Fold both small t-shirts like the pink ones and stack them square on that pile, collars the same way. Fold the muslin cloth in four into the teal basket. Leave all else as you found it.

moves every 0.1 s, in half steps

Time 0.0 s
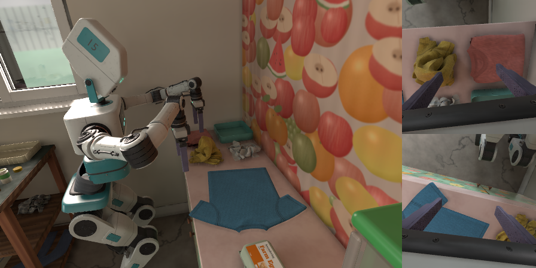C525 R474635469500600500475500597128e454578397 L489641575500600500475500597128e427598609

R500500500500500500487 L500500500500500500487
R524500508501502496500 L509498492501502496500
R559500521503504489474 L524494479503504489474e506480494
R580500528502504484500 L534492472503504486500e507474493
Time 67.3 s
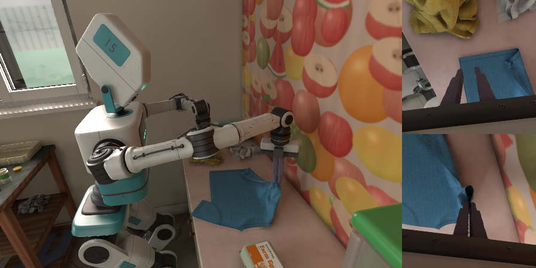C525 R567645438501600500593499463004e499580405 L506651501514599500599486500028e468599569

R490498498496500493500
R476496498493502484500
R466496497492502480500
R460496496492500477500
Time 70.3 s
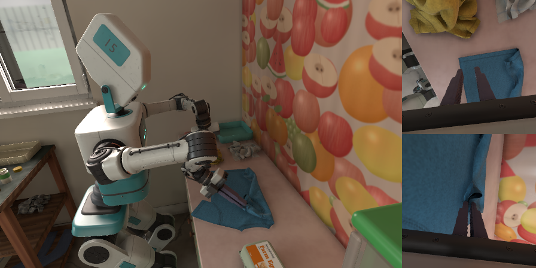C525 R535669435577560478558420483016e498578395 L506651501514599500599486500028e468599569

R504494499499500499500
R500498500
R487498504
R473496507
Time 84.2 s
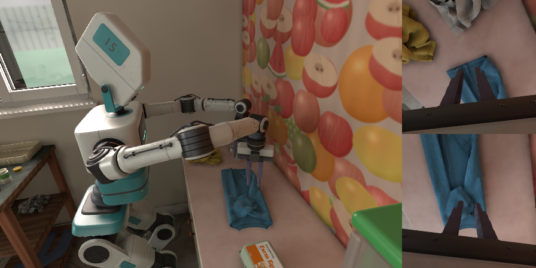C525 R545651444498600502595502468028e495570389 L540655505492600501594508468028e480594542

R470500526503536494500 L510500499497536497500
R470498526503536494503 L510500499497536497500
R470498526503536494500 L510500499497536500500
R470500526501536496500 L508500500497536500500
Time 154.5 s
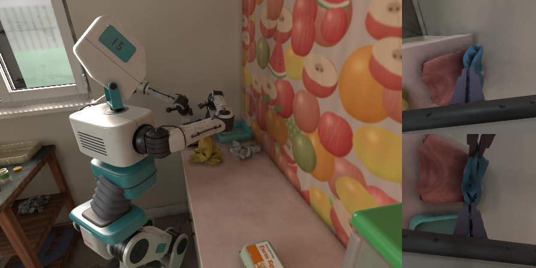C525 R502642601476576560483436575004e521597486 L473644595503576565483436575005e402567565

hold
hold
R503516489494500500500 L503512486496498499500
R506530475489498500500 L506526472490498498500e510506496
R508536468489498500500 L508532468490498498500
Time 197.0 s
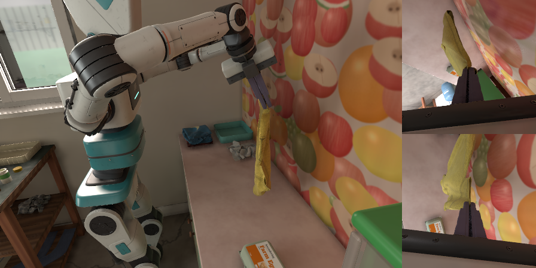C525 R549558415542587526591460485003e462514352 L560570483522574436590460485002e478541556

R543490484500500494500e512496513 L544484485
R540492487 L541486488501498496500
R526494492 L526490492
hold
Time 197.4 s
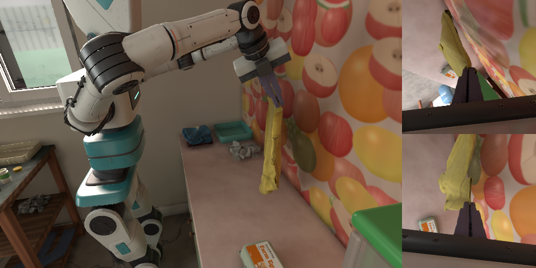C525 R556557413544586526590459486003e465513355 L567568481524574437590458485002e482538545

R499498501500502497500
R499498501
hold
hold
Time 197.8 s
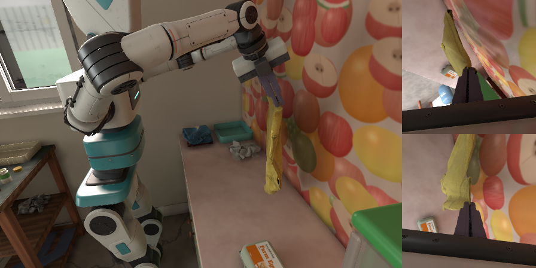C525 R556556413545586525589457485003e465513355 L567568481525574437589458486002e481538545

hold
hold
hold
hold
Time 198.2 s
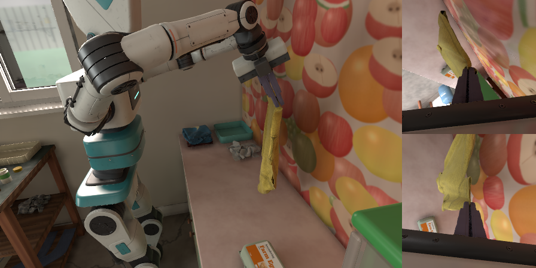C525 R556556413545586526589458485003e465513355 L567568481524574437590458486002e482538545

hold
hold
hold
hold
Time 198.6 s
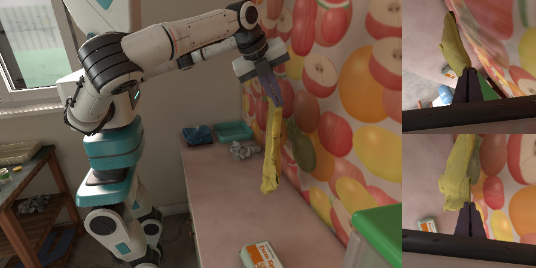C525 R556556413545586526589458485003e465513355 L567568481524574437590458486002e482538545

hold
hold
hold
hold
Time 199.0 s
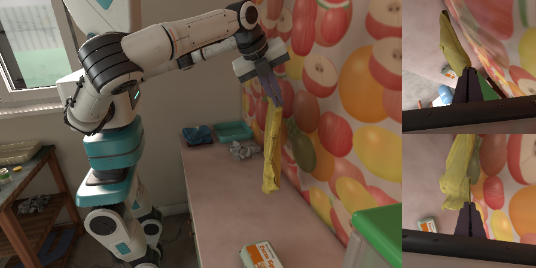C525 R556556413545586526589458485003e465513355 L567568481524574437590458486002e482538545

hold
hold
hold
hold
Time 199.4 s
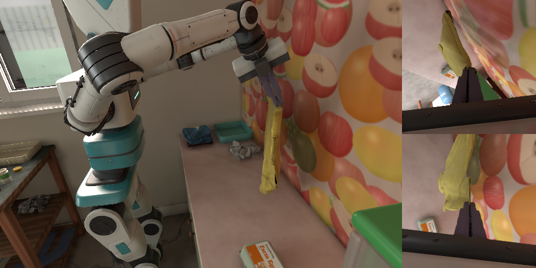C525 R556556413545586526589458485003e465513355 L567568481524574437590458486002e482538545

hold
hold
hold
hold
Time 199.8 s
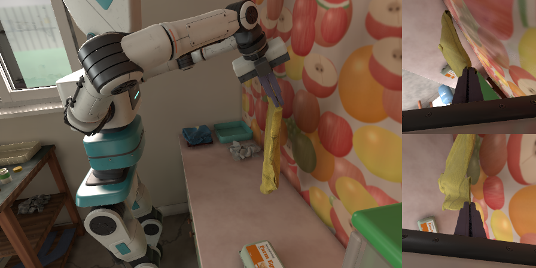C525 R556556413545586526589458485003e465513355 L567568481524574437590458486002e482538545

hold
hold
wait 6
R516504502500494497500 L504506501499496499500
R531510503500490494500 L506510503499492499500
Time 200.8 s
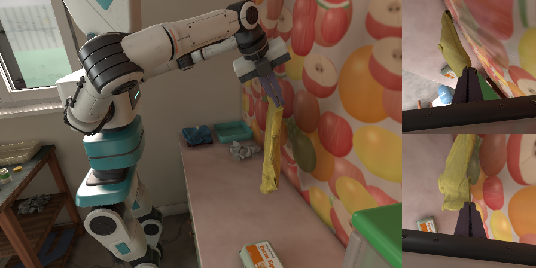C525 R557557413545585526589457487003e465514355 L567568481526573437589457487002e481539546

R538512505502488493500 L508512503499488499500
R538510505500488492500 L508512503501488499500e493498518
R537510504500490492500 L507510504501490499500
R537510504500490492500 L508508503500490497500
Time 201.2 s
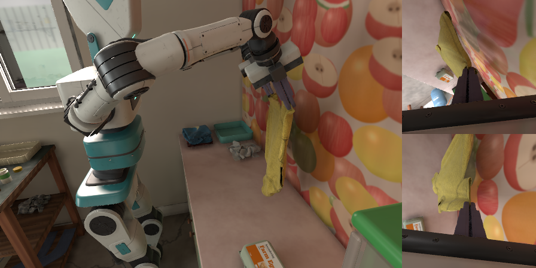C525 R566559414547583531588452494003e470517357 L569571482532573439590457494002e480539550

R537510504500488492500 L508512503499488499500
R538512505500488492500 L507512504499488499500
R537510506500490492500 L506510503500490497500
R535510505500490492500 L507510504500490497500
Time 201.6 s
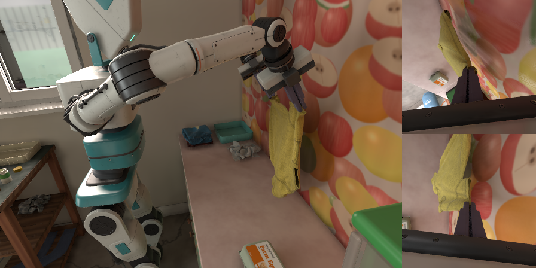C525 R574562415549580535585447502003e474520359 L571573482538572442589455502002e479540553

R537510504500488492500 L507510504499490499500
R537512504502488493500 L508512503499488499500
R537512504502490493500 L508512503501488499500
R535510505500490492500 L507510504501490499500
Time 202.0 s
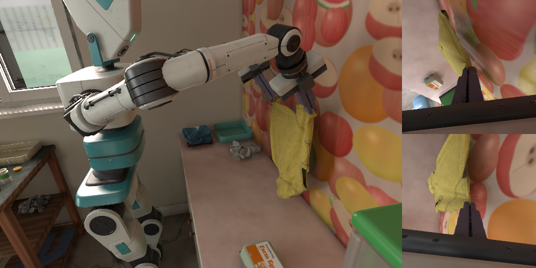C525 R582564416550577540582443509003e479525363 L573576483543572446588454510002e478541555

R535510505500488492500 L507508504500490497500
R531510503500490492500 L506510503500490497500
R503516503499498496500e499500496 L491518503
R470520501500504500500 L477522502499502499500
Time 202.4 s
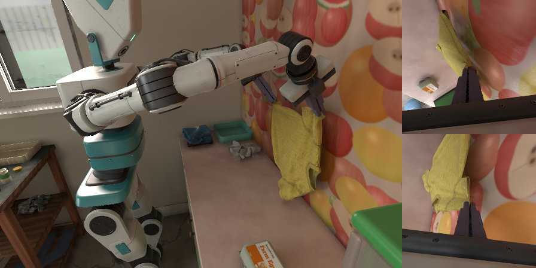C525 R587568417551575542578439514003e482527365 L573579484548571449587453515002e477541558

R453520498500506503500 L472522502499506499500
R453524498500506503500 L472522502500506497500e487504527
R455526499500506503500 L473526501501506499500
R452524499500506503500 L472524502500508500500
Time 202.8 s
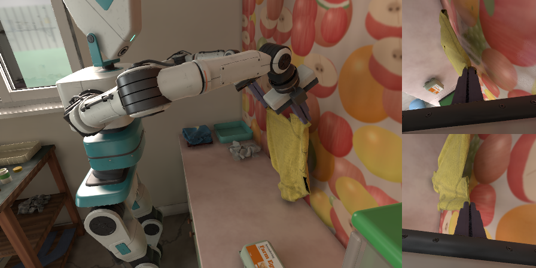C525 R577573417552576540580440510003e475527356 L567584484547570447587451512002e474543564

R452522499499506504500 L472524502500508500500
R455524499499506504500 L472524502500506497500
R455526499500506503500 L472524502500506497500
R453524501501504504500e476496478 L472524502500508500500
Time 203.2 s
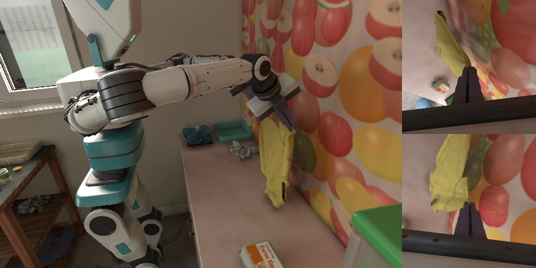C525 R567578417552577537581442506003e469526350 L561589485545570444586450507002e471546569

R453524501500506506500 L473526501500508500500
R453528501500508506500 L473526501500508500500
R455528502500508506500 L470528501501508501500
R455526502500506506500 L472526502500506503500
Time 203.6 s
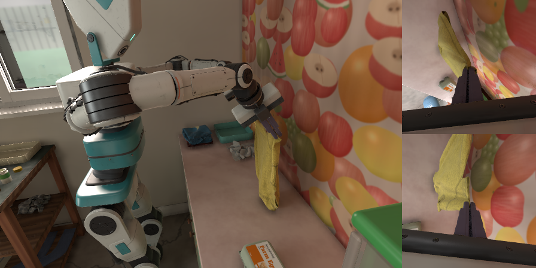C525 R556584417551579534583445502003e464526346 L554595485541570442587451502002e469549573

R452528502500506506500e485520481 L473526501500506503500
R452528502500508506500 L473528501500508500500
R453528501500508506500 L470528501500508500500
R453526503500506506500 L472526502500508503500
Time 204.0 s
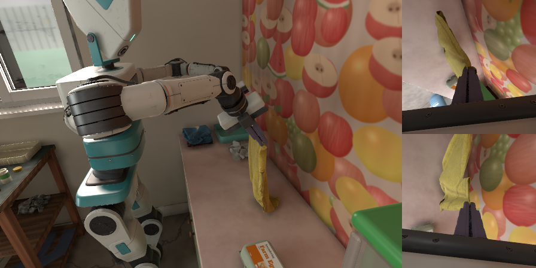C525 R546590417550581531585448497003e460529342 L548601485537570440587451497002e466553576

R453528503501506507500 L472526502500508503500
R453528501501508507500e488524484 L472528499501508501500
R453526501500508506500 L472528502501508501500
R456524501500506506500 L474524502501508501500
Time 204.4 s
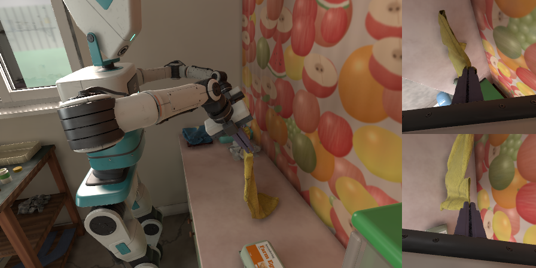C525 R535596418548583529587452492003e457533339 L542607486533571438588453492002e464556578

R472516502500504506500 L484516501e493504507
Le497498503
hold
hold
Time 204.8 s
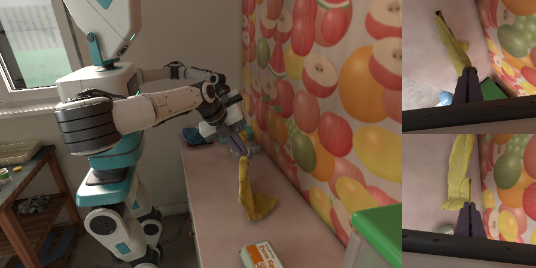C525 R532598418547584528588454491003e456534338 L540609486531572437588453490002e463556579

hold
hold
hold
hold
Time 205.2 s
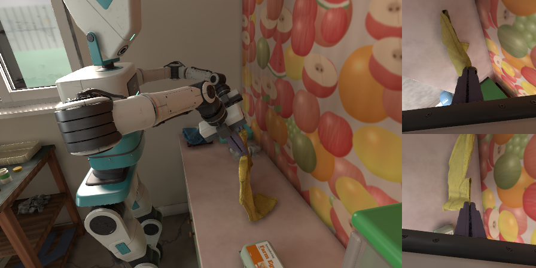C525 R532598418547584528588454491003e456534338 L540609486531572437588453490002e463556579

hold
hold
hold
hold
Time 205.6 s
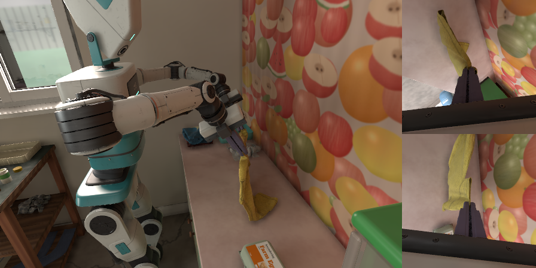C525 R532598418547584528588454491003e456534338 L540609486531572437588453490002e463556579

hold
hold
R497502500 L496502501
R480518502501502504500 L480518502499502499500
R459536503501502510500 L465534504
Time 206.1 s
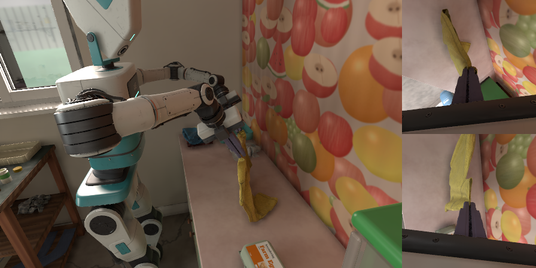C525 R529601418545585528589456490003e456534338 L537612486531571437587453490002e462557580

R450542506501502513500 L457540505500502500500
R450542506501504513500 L457542505501504501500e480510517
R450542506501504513500e497522494 L457542505e480508517
R450540506501502513500 L457542505499504501500e478508518
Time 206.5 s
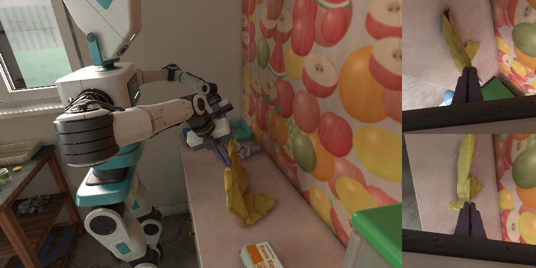C525 R518610420538588528593465487003e455538337 L527621487530571436587453488002e457560584

R449540505501502513500 L457540505e477516517
R450540506501504513500 L457540505500504500500e478512515
R450542506503504514500 L457540505e480510514
R452542508503502514500 L457540505
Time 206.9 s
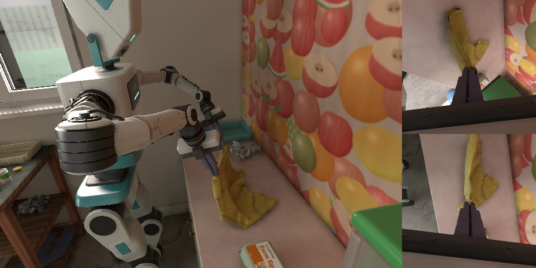C525 R507619421529591528595474485003e455541336 L518630488529571435587453487002e453562587

R459536506501500510500e501522499 L459542506
R466532505501498510500 L463542505
R472532505501498510500 L463542505500498497500
R472532505501496510500 L463542505
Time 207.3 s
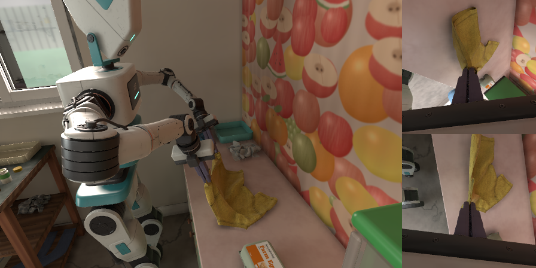C525 R499627422522593529597481486003e455545336 L509640490530571436587452487002e448566590

R472530505501496510500 L463540505500498497500
R472530505503498509500 L463540505500496500500
R472530505501498507500 L465540504499496499500
R469530505500498508500 L465542504500498497500
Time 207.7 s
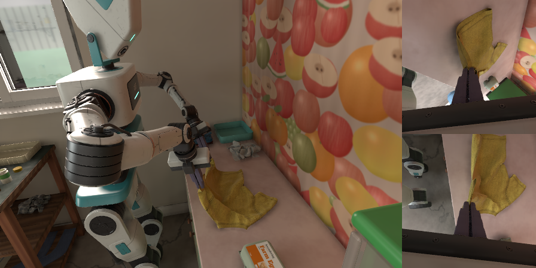C525 R493634423516594531598488488003e456547336 L502649491532570436586451490002e443570591

R470530507501496510500e506520503 L462540504
R473528507501496510500 L466536505501498499500
R483516503 L479524504
hold
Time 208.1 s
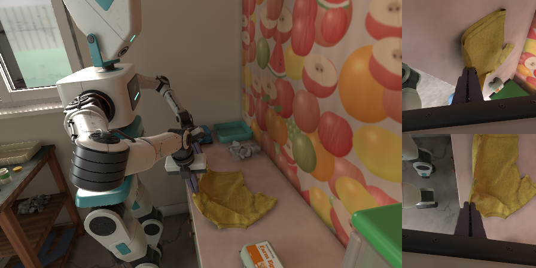C525 R488638424510594531599493489003e457550336 L496655491534570437586450490002e438575592

hold
L501500499500500500500
hold
R500500500
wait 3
R486514500496498501500 L490510501499498499500
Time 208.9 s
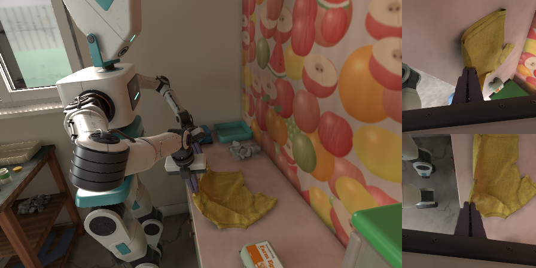C525 R488639424510595531599493490003e457550336 L496655491534570437586450491002e438576592

R472528499490494504500 L479520501497498497500
R466532499487494504500 L473524501496496496500
R466532499486494505500 L473524501
R468532498487492504500 L473524501497496497500
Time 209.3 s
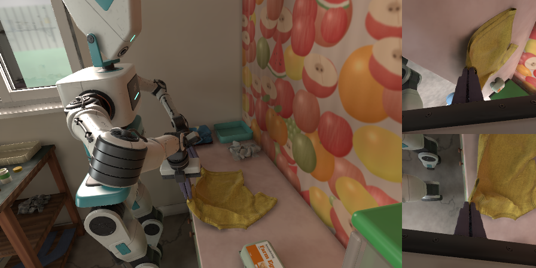C525 R480646424506597522600495495003e463551340 L490661491537568436585448494002e432581593

R468532498487492504500 L476524501497496497500
R469532499486494500500 L479520501
R472532499484494498500e533532529 L483518503499498499500
R475534500485494495500 L484516504497496500500
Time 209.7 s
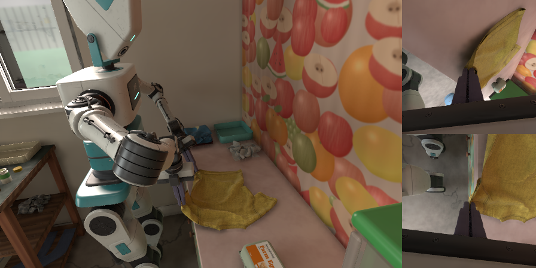C525 R474653424505599511600495501003e471556346 L485665492539566436585447497002e427585593

R476534501485494495500 L486514503497496500500
R476534501485492495500 L484514501497498500500
R479532501487494496500 L486514503497498500500
R486518500492496497500 L491510503
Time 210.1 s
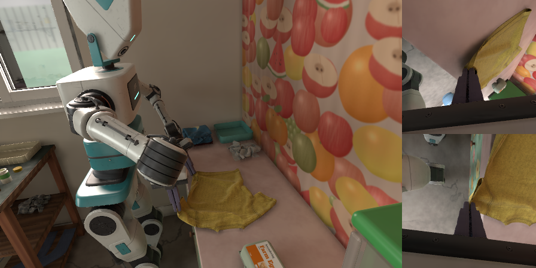C525 R469660424508600501599492506003e479563355 L482668492541565435585447500002e422587592

R494504500
R499500501
hold
hold
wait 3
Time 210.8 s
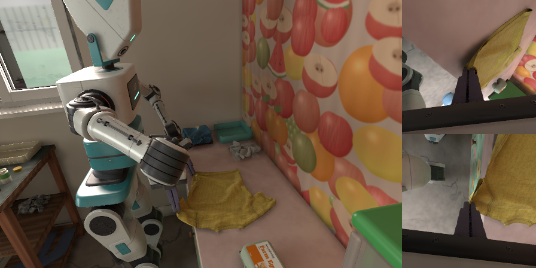C525 R469660424509600500599491507003e480564357 L482669492541565435585447500002e422588592

R517486503500498503500 L501498499500498514500
R535470508500496506500 L501494499501496527500
R542464509501496507500 L500494500501496533500
R541466508501496507500 L497496500499496531500
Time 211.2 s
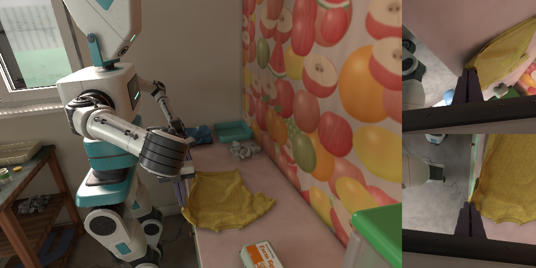C525 R476654426505600501599495509003e480559356 L482667492529571436593464503002e430582593

R541474508500496508500 L499498501499496528500
R542482509498496510500e514472517 L500498500500496525500
R545488509498496510500e515476519 L501498499500496525500
R544488508498496510500e512488516 L500500500500496525500
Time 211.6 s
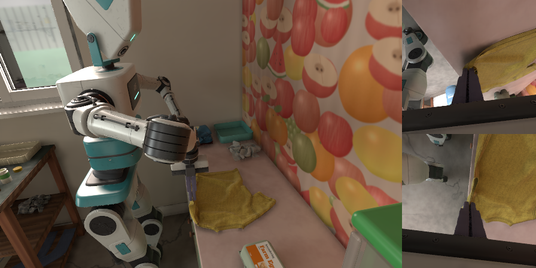C525 R486650428497600500599503512003e482553359 L482667492517576437598483506002e440577591

R544488508498498510500 L501500501500496525500
R544490508498498510500 L501500501500496525500
R544500508498496513500 L501500499498496524500
R545512509498496513500 L504502499497494523500
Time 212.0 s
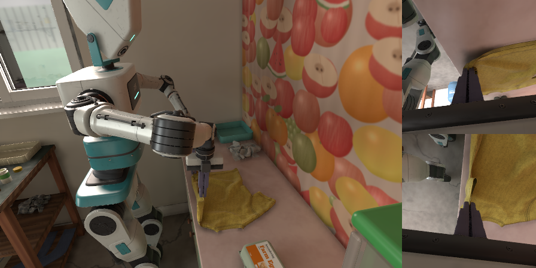C525 R495649430488599499598512514003e485552363 L483667492505577436600501509002e445575589

R545518509498498513500 L504502501498494521500
R547518508497498514500 L503502500497496520500
R547516508497496514500 L503502500497496520500
R545518509497496514500 L504502501498494521500e514504489
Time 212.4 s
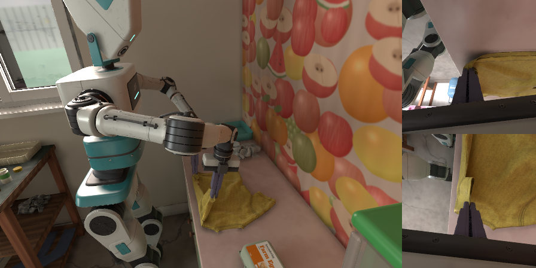C525 R506653432476597496596524516003e490556372 L483668492495576435598517513002e447577587

R544526508498498516500 L503504500497496523500
R547534508498500516500 L504506501497496523500
R547538508495500515500 L504506501497496523500
R544538508497500514500 L504506501498496521500
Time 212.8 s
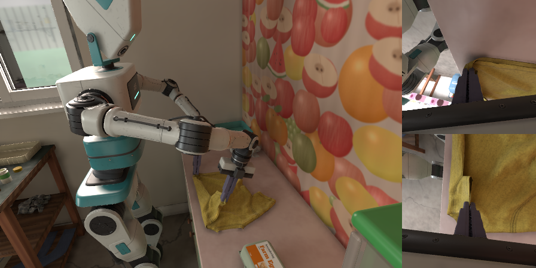C525 R515661434463593494592537516003e494564385 L485669493484572432593534515002e450579584

R534534506498500510500 L503506500498496516500
R524532505499500504500 L503504500498498510500
R520530503499500501500 L501504499498500507500
R518526502499500501500 L503504500500500506500
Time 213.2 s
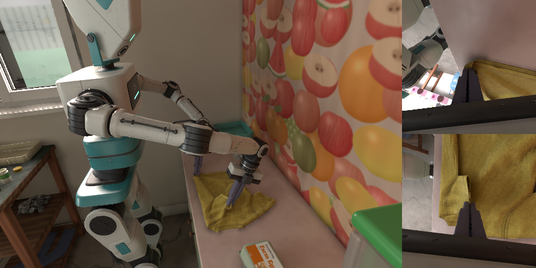C525 R520668435459591494590541516003e494572397 L485670492480570431590542516002e452582581

R513516502499500501500 L501502501500500503500
hold
hold
hold
